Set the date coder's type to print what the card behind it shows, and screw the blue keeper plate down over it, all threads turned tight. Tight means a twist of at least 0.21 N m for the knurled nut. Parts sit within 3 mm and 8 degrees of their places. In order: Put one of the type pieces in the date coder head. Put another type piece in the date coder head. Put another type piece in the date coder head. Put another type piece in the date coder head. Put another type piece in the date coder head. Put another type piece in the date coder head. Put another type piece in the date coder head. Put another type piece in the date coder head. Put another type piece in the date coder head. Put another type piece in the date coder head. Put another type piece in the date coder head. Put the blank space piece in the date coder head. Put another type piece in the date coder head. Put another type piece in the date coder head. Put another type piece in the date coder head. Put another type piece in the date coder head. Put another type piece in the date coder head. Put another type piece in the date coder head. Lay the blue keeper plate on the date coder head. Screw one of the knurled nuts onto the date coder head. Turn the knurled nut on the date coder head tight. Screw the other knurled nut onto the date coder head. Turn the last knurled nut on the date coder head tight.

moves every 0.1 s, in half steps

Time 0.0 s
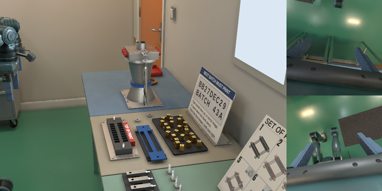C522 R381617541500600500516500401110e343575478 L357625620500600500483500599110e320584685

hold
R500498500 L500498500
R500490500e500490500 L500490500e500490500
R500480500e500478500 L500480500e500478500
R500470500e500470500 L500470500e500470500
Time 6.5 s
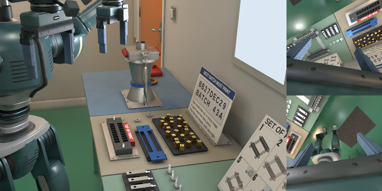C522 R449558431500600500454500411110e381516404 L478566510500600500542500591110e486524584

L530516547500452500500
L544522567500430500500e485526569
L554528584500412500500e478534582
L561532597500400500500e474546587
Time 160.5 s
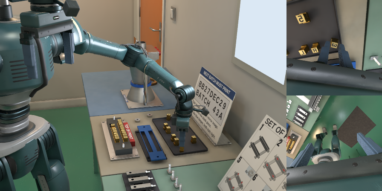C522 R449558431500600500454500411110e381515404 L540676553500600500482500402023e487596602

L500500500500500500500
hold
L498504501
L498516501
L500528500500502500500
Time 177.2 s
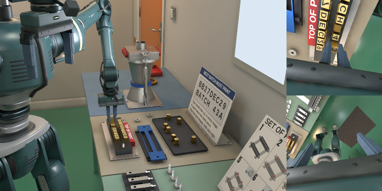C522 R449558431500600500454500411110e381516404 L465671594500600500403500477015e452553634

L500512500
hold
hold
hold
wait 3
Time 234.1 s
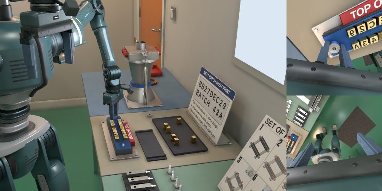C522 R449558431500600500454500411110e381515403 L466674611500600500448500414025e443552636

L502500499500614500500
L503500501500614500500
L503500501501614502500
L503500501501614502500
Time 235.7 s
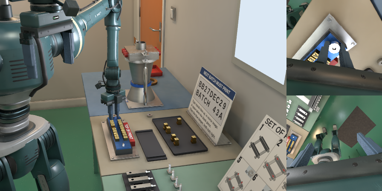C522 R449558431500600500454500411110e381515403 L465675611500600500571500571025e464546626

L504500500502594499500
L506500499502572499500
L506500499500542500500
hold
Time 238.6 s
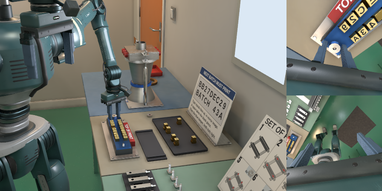C522 R449558431500600500454500411110e381515403 L466674611500600500433500425034e443552636

L500500500500392500500
L500500500500392500500
L500500500500390500500
L500500500500390500500e467518507
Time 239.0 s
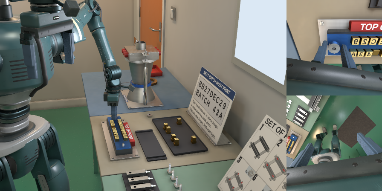C522 R449558431500600500454500411110e381515403 L466674611500600500510500401034e438555638

L499500498500390500500
L499500498500392500500
L500500500500408500500
L500500500502436499487
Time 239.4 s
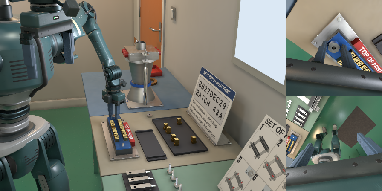C522 R449558431500600500454500411110e381515403 L466674611500600500578500437034e431559639

L500500500500492500500e494504501
L502500499500546500500e509494499
L503500501500584500500
L503500501500606500500
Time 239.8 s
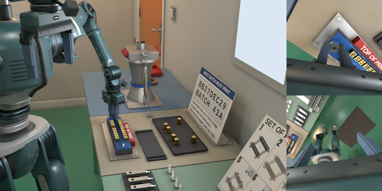C522 R449558431500600500454500411110e381515403 L466675611500600500561500421025e433558639

L503500501500614500493
L504500500500616500504
L504500500500616500500
L504500500500616500500e522490494
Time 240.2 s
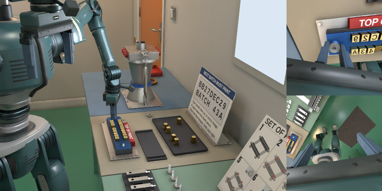C522 R449558431500600500454500411110e381515403 L466675611500600500490500401025e441553637

L504500500500616500500
L503500498500614500500
L503500498500614500500
L503498498500614500500
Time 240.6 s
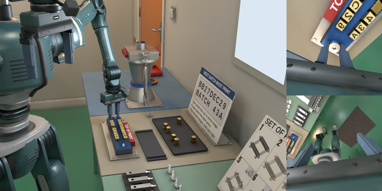C522 R449558431500600500454500411110e381515403 L466675611500600500412500453025e445551635

L503498498500616500500
L503498498500616500500
L503498498500614500500
L503498498501614502500
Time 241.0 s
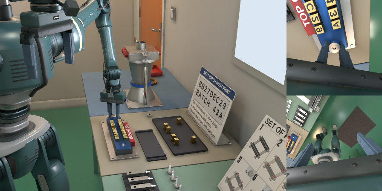C522 R449558431500600500454500411110e381515403 L466675611500600500407500538025e451549633

L503498498501616502500
L503498498500616500500
L502498499500614500500
L502500499500614500500
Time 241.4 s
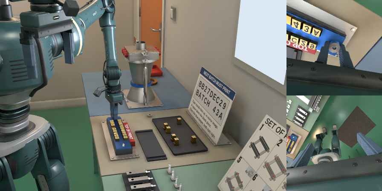C522 R449558431500600500454500411110e381515403 L466675611500600500470500595025e457547630

L502500499500614500500
L502500499503614501500
L503500501503614501500
L503500501500612500500
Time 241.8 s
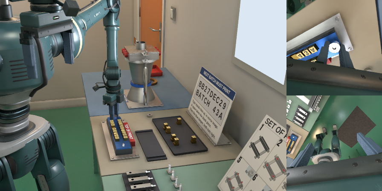C522 R449558431500600500454500411110e381515403 L466675611500600500554500584025e463546627

L503500501500612500500
L504500500502612499500
L504500500502594499500
L505500501502572499500
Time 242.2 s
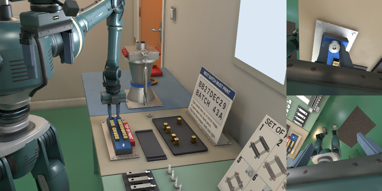C522 R449558431500600500454500411110e381515403 L465675611500600500598500519025e468545624

L505500501502540499500
L505500501502514499500
hold
hold
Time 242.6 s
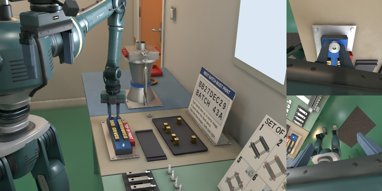C522 R449558431500600500454500411110e381515403 L465675611500600500600500501025e469545623

L500500500500500500500
hold
hold
hold
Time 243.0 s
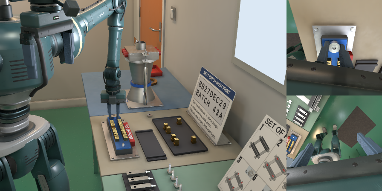C522 R449558431500600500454500411110e381515403 L465675611500600500600500500025e469545623

L503500501500468500510
L505500501500438500509
L505498501500414500500
L500498500500396500500
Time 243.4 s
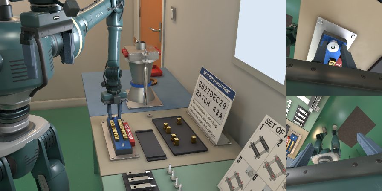C522 R449558431500600500454500411110e381515403 L466675611500600500587500550034e467545624

L497500499500388500500
L498500501500390500500
L500500500500390500500
L500500500500390500500
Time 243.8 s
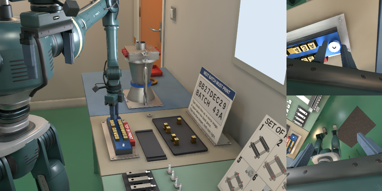C522 R449558431500600500454500411110e381515403 L466675611500600500519500598034e461546628

L498500501499390498500
L498500501499390498500
L499500498500390500500
L500498500500390500500
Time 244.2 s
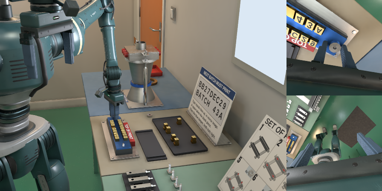C522 R449558431500600500454500411110e381515403 L466675611500600500439500579034e455548631

L500498500500390500500
L498500501500388500500
L498500501500390500500
L501500502499388498500
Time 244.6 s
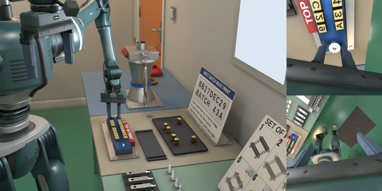C522 R449558431500600500454500411110e381515403 L466674611500600500400500506034e450549634

L500500500499390498500
L500500500500390500500
L500500500500390500500
L500500500500388500500
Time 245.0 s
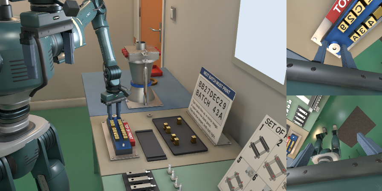C522 R449558431500600500454500411110e381515403 L466674611500600500430500429034e445551636

L500500500500388500500e471512510
L500500500500388500500
L500500500500390500500
L500500500500390500500
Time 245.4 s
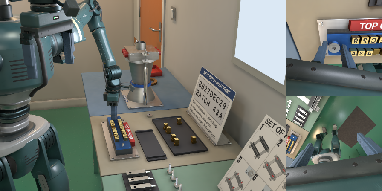C522 R449558431500600500454500411110e381515403 L466674611500600500507500400034e439554637

L500500500500390500500e467518507
L500500500500392500500
L500500500500408500500
L499500498500436500487
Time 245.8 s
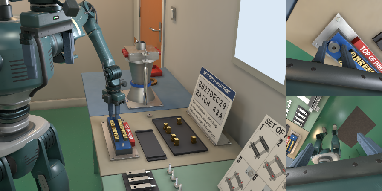C522 R449558431500600500454500411110e381515403 L466674611500600500573500432034e433558639

L500500500500490500500
L500500500500546500500
L502500499500586500500e521488497
L502500499500606500500
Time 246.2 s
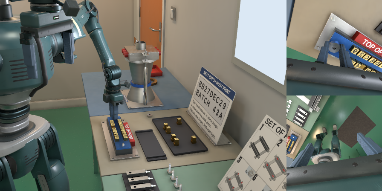C522 R449558431500600500454500411110e381515403 L466674611500600500541500409026e435556638

L502500499500614500493
L503500501500614500504
L502500499500612500500
L502500499500614500500
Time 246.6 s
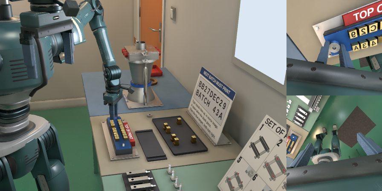C522 R449558431500600500454500411110e381515403 L466674611500600500457500410025e442553637

L503500498500616500500
L503500498500614500500
L503500498500614500500e518490494
L503500498500614500500
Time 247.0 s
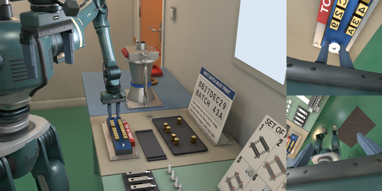C522 R449558431500600500454500411110e381515403 L466675611500600500403500476025e447551635

L503500498500614500500
L503500498500614500500
L503500498500614500500
L503500498501612502500
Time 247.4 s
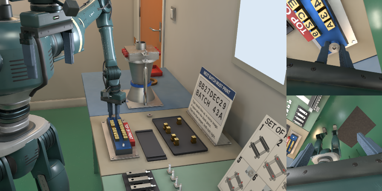C522 R449558431500600500454500411110e381515403 L466675611500600500419500559025e452549633

L503500498501614502500
L504500500500614500500
L504500500500614500500
L504500500500614500500
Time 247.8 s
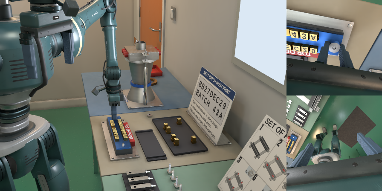C522 R449558431500600500454500411110e381515403 L466675611500600500493500600025e458547630

L504500500500612500500
L504500500500614500500
L504500500502614499500
L504500500502614499500
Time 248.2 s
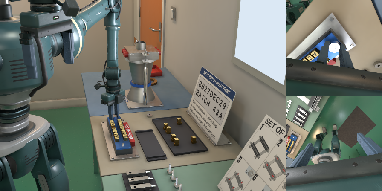C522 R449558431500600500454500411110e381515403 L466675611500600500572500569025e464546627

L504500500500612500500
L504500500502610499500
L504500500502594499500
L504500500500574500500
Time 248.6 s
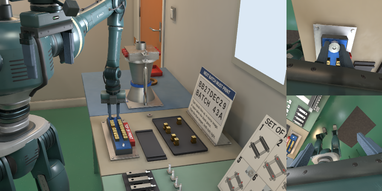C522 R449558431500600500454500411110e381515403 L465675611500600500600500501025e469545623

L506500499500542500500
hold
hold
L500500500500500500500
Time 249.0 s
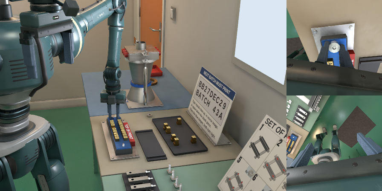C522 R449558431500600500454500411110e381515403 L465675611500600500599500488025e469545623

hold
hold
hold
L500500500500500500500
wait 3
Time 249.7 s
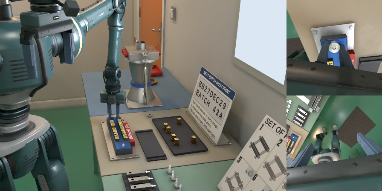C522 R449558431500600500454500411110e381515403 L465675611500600500599500488025e469545623

L500500500500494500510
L503500501500470500509
L504500500502442499500
L503500501502416499500
